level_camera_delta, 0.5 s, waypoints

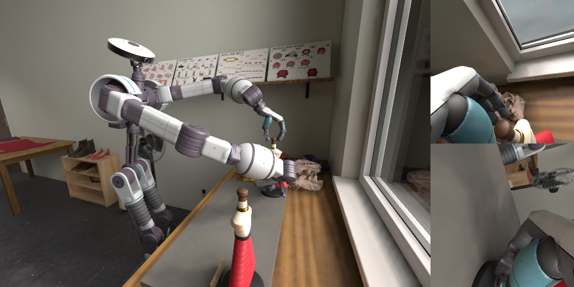R 264 525 995, 31 74 60, -88 -1 47, 0, tips 20 48 152, 26 64 154, 9 55 85. L 300 241 1025, -1 100 -2, -98 -1 -17, 40, tips 22 -28 153, 34 -88 155, 9 -88 155. Base. Camera 1378, -1 25 97, 100 4 0

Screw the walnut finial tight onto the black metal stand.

R500510500499500501500t501501499i501500500m500500500 L503501500503374500501t500500500i500500500m500500500 B500500500
